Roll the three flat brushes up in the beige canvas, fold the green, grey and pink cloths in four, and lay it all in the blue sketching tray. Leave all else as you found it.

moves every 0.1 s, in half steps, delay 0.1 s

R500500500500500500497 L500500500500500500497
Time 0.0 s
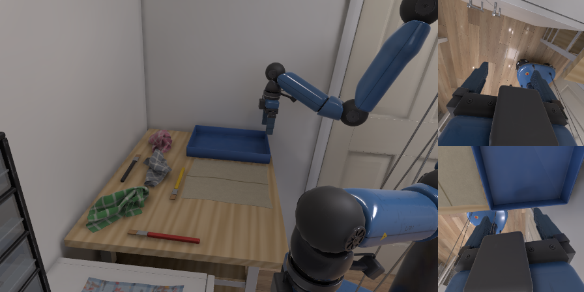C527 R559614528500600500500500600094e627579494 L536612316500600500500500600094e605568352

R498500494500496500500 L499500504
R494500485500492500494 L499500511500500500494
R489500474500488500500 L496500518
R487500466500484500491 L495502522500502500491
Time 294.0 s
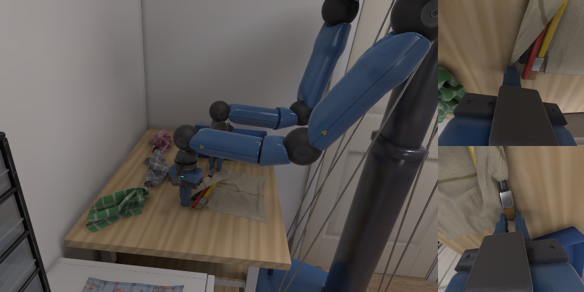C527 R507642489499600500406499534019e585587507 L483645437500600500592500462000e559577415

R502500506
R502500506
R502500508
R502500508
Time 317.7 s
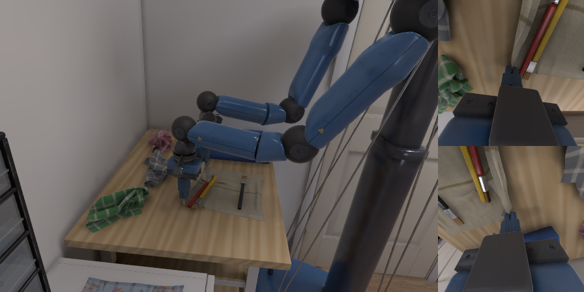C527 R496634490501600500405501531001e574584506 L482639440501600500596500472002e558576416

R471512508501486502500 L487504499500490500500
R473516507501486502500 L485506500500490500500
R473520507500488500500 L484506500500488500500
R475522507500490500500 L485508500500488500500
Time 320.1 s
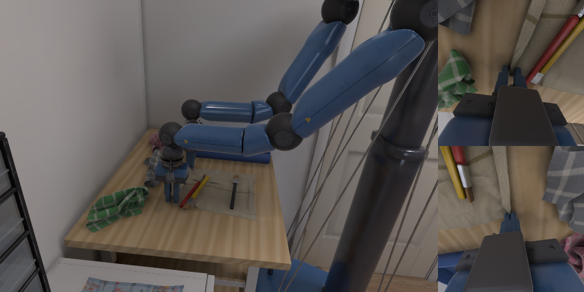C527 R483644493500600500401500512001e562579505 L472645441500600501599500489021e547569419

L492502500500500500505
L492502500
L494502500500500500505
L496502501
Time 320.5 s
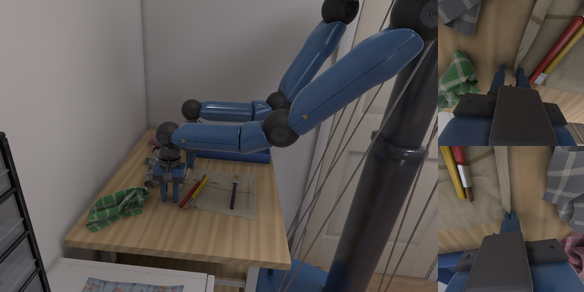C527 R483644493500600500401500512001e562579505 L471645441501600500599500489032e545568419

L498500501
L498490501
L498476501
L500466500
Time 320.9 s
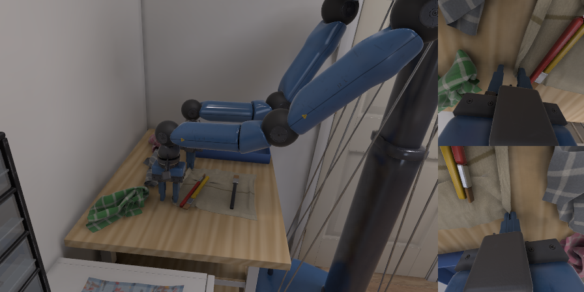C527 R483644493500600500401500512001e562579505 L470643441501600500599499489032e545567419

L502464501500500500504
L512472507500506500500
L526482514500514500508
L542488524500520500500
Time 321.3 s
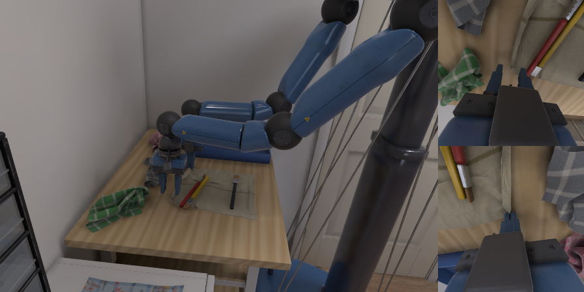C527 R483644493500600500401500512001e562579505 L472637442500600500599500486040e547569419

L554490531500524500504
L556492533500522500500
L551496530500516500500
L542504526500510500500
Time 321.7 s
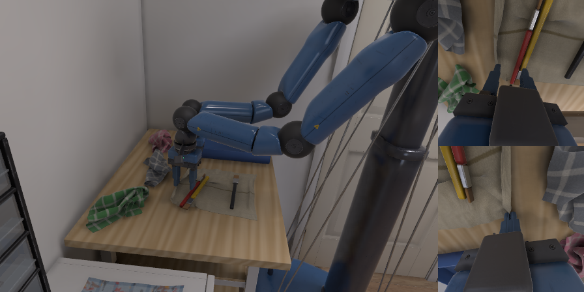C527 R483644493500600500401500512001e562579505 L483635449500600500595500470044e556575420

L533510522
L525514516
L518514512
L510508508
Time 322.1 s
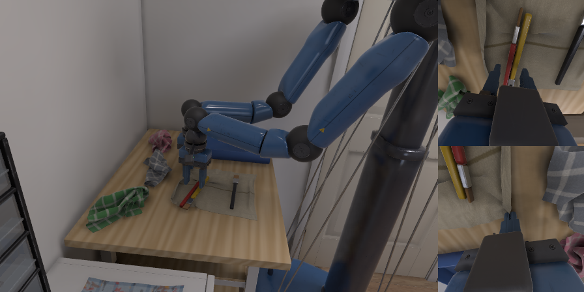C527 R483644493500600500401500512001e562579505 L490637453500600500594500467044e562578420

hold
hold
hold
L500508500500500500497
L502516499
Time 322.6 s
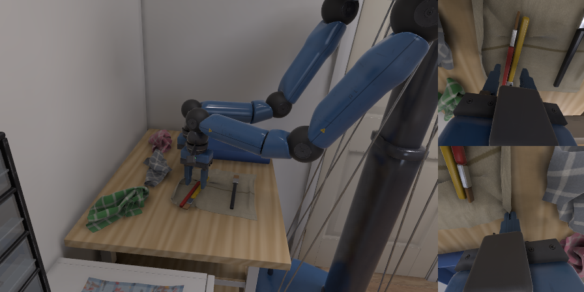C527 R483644493500600500401500512001e562579505 L491638454500600500594500467044e563578420

L502520499
L500520500500500500497
L500516500
L500512500500500500497
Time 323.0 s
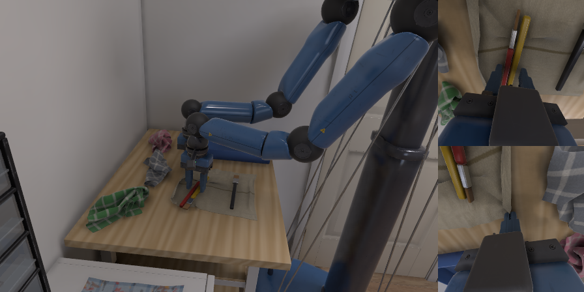C527 R483644493500600500401500512001e562579505 L491642454500600500594500467039e563578420

L500510500
L500506500
hold
hold
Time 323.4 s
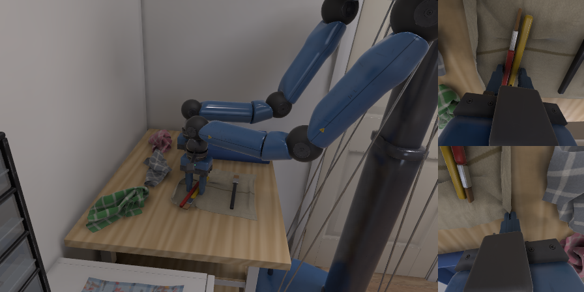C527 R483644493500600500401500512001e562579505 L491644454500600500594500467036e563578421

L500500500500500500497
hold
L500500500500500500497
hold
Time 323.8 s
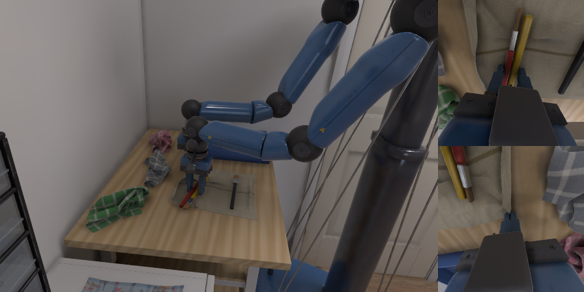C527 R483644493500600500401500512001e562579505 L491644454500600500594500467033e562578421

L502498499500500500497
hold
L500500500500500500497
hold
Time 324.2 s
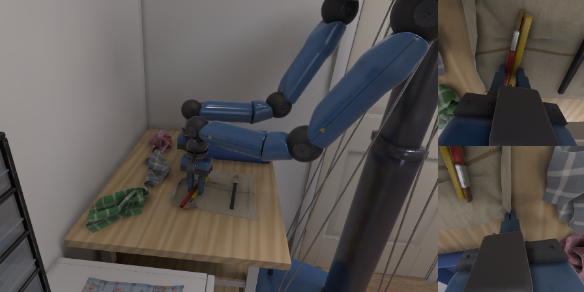C527 R483644493500600500401500512001e562579505 L491644454500600500595500467027e563578420

hold
hold
hold
hold
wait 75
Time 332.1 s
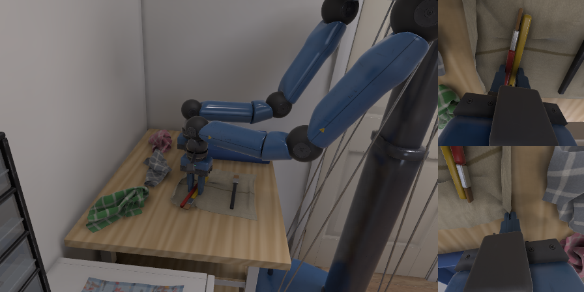C527 R483644493500600500401500512001e562579505 L491644454501600500595500467026e563578421

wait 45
L501494502
L501490502
L501488504
L503490505
L505494511500494500500
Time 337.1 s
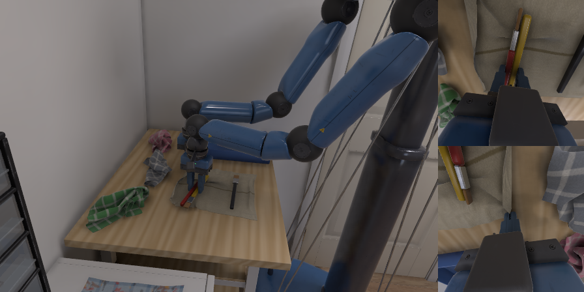C527 R483644493500600500401500512001e562579505 L491643455500600500595500467026e563578421

L508498516500490500500
L510498522500484500500
L511498528500480500500
L511498526500482500500
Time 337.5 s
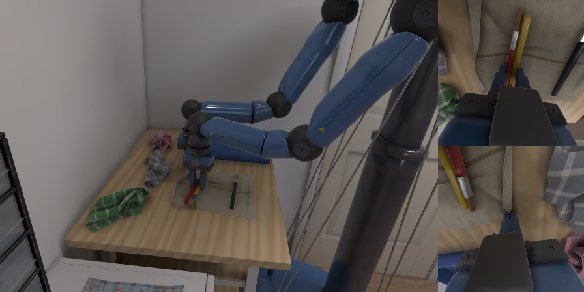C527 R483644493500600500401500512001e562579505 L492642458500600500597500474026e563578422

L511500520500486500500
L507504513500492500500
L504508507500496500500
L503510503
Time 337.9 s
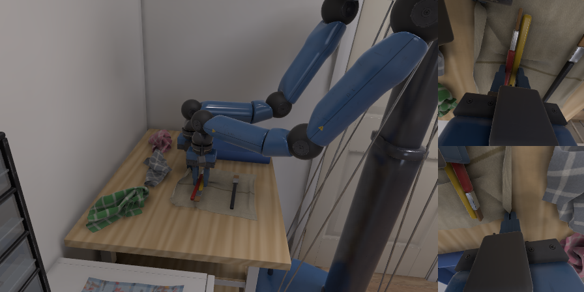C527 R483644493500600500401500512001e562579505 L494642463500600500599500485026e564578424

L502508501502498499500
hold
L500502500
hold
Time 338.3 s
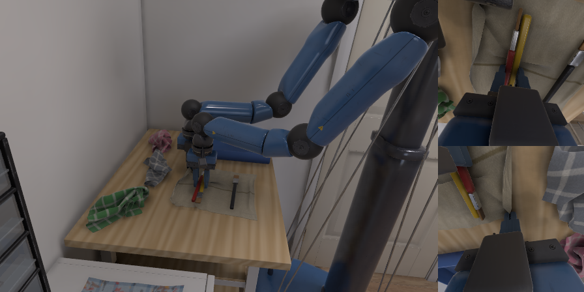C527 R483644493500600500401500512001e562579505 L495644463501600501599499486026e564578424

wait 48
L500498500500500500510
hold
hold
hold
hold
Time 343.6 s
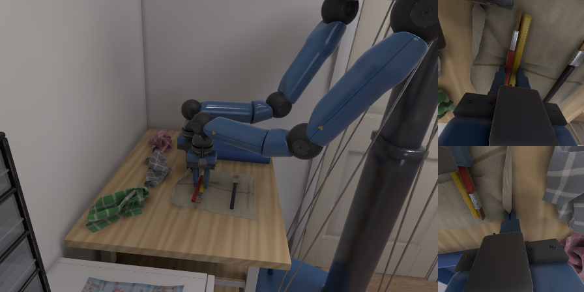C527 R483644493500600500401500512001e562579505 L495644463501600501599499486027e564578424

hold
hold
L502490499
L502478499
L502472499
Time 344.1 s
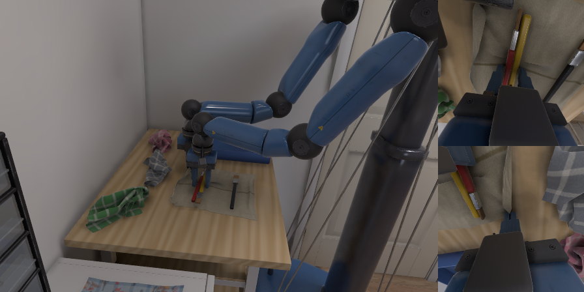C527 R483644493500600500401500512001e562579505 L495643463501600501599499486036e564578424

L505472497
L514482492
L526492489500500500497
L543496483500500500496
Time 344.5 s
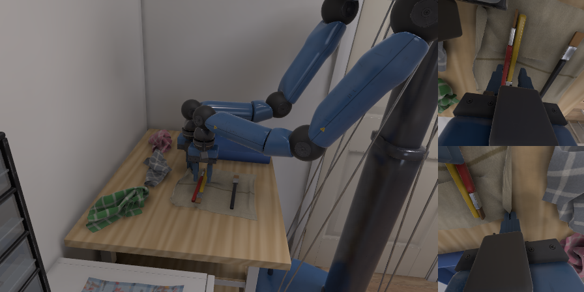C527 R483644493500600500401500512001e562579505 L496638462500600501599500486036e566579423

L556496477
L565498473
L567498472
L564498475
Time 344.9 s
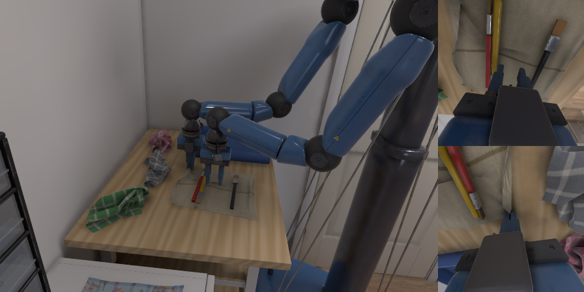C527 R483644493500600500401500512001e562579505 L508637458500600501599500486032e576584417

L557502479499500498497
L547514482
L536524486
L521518492
